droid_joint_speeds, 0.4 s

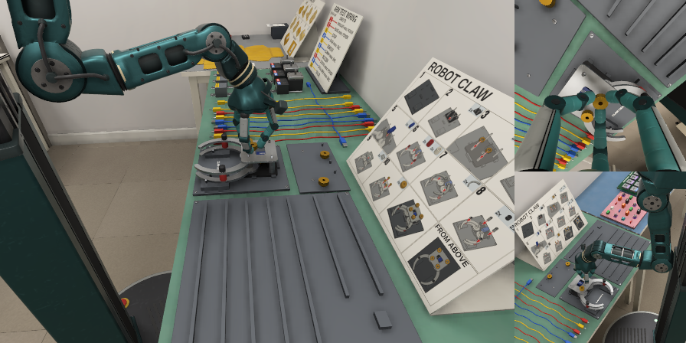R joints 8 -18 118 -9 -60 -166, 336 -53 83, 0 -1 -100, -94 35 -1, 19, tips 0 -18 151, 16 9 152, -15 9 152. Torso joints 811. Base. Camera 17 -581 446, 43 69 -58, 84 -54 -2

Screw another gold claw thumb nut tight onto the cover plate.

[0.02, -0.04, -0.02, 0.11, 0.07, -0.15, 0.97, 0.000, 0.000, 0.000, 0.000, 0.000, 0.000, 0.000, 0.000, 0.000, 0.000, 0.000, 0.000, 0.000]
